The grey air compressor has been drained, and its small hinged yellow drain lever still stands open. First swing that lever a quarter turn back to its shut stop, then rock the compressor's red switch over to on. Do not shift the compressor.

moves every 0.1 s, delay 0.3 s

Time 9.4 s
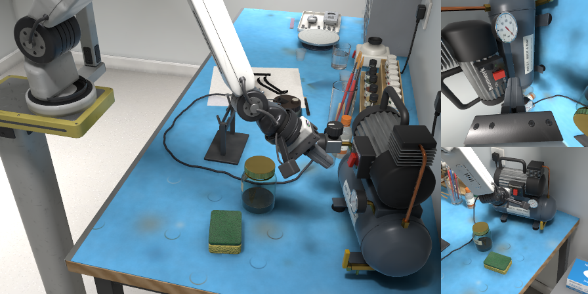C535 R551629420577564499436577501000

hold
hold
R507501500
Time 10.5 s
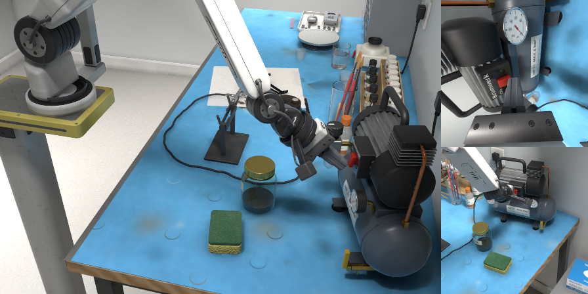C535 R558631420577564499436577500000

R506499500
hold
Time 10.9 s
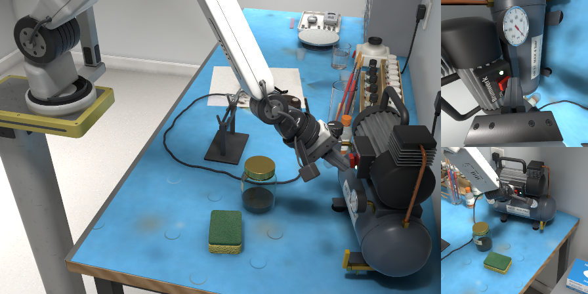C535 R559631420576565499435576500000

R478493500499502506534
R463489499498504510500
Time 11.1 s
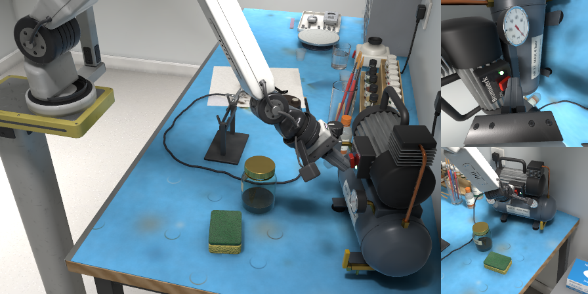C535 R559631420576565499435576500000

R456484499496504512540
R454479499495504513540
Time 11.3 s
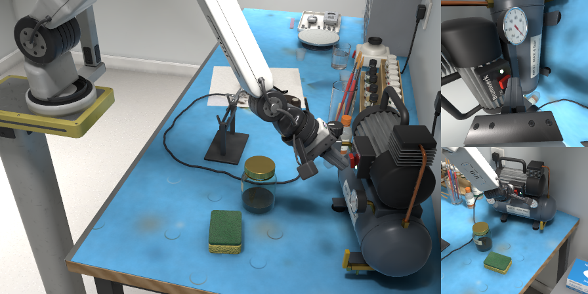C535 R557630420575566498434575501000

R457477499495505512524
R466479499495504510500
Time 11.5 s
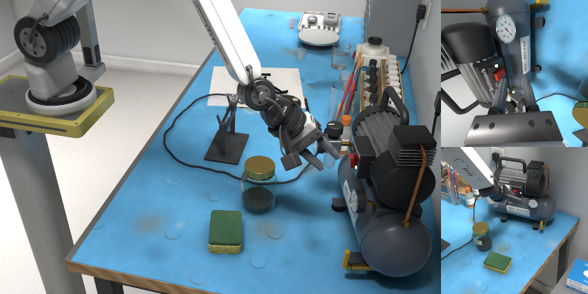C535 R548628420569572495428569502036

R476484499496503507500
R487491500498502504500
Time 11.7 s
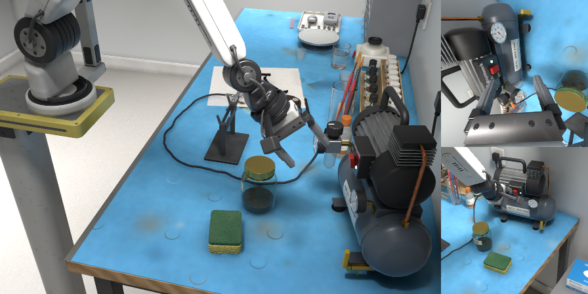C535 R539623420562578490422562501067

hold
R500500500
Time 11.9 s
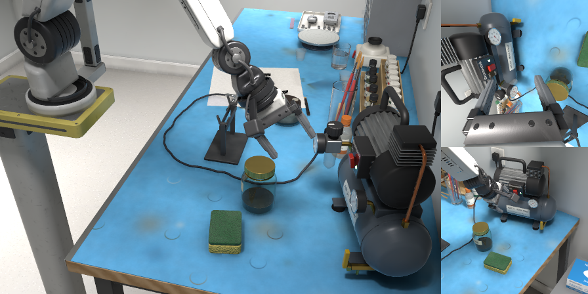C535 R532619419557581486418557501067

hold
hold
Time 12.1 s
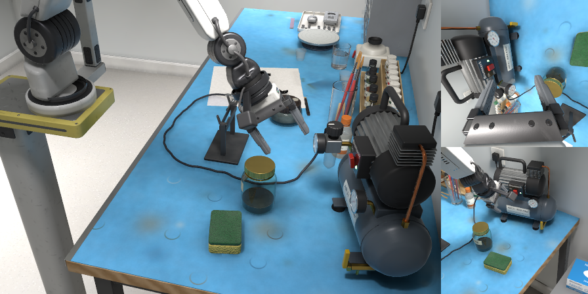C535 R530617419555582484417556502067

hold
hold
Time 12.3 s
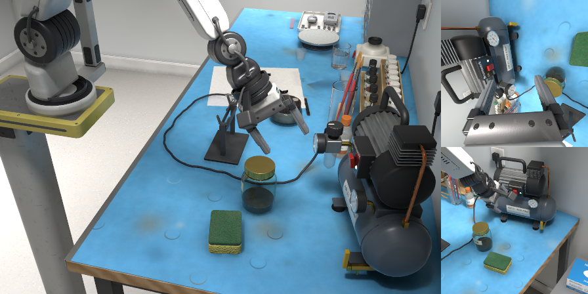C535 R530617419555582484417556502067

hold
hold
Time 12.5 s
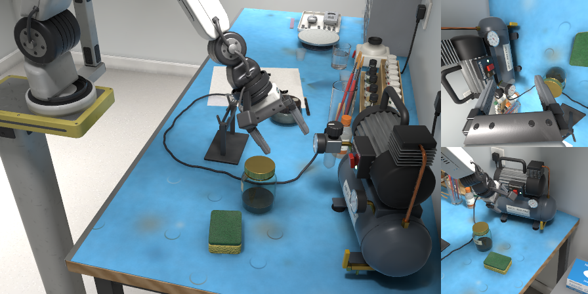C535 R530617419555582484417556502067

hold
hold
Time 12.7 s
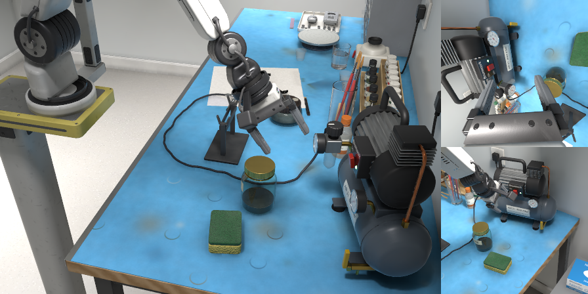C535 R530617419555582484417556502067

hold
hold
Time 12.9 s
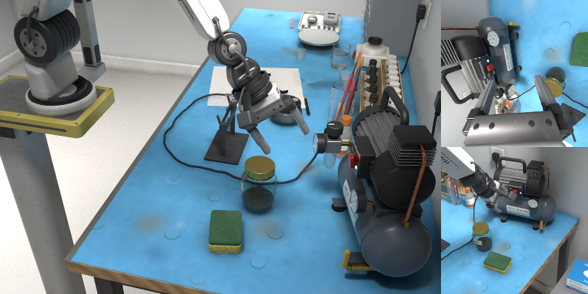C535 R530617419555582484417556502067

hold
hold
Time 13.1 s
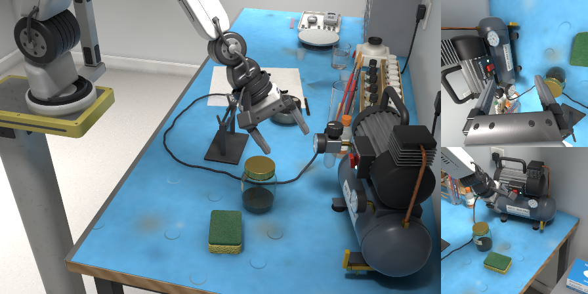C535 R530617419555582484417556502067

hold
hold
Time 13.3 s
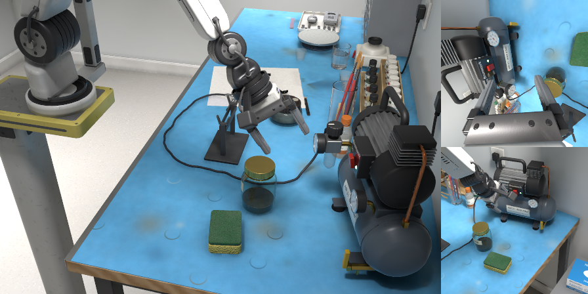C535 R530617419555582484417556502067

hold
hold
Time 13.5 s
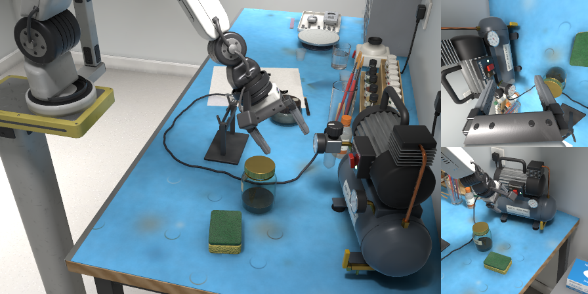C535 R530617419555582484417556502067

done
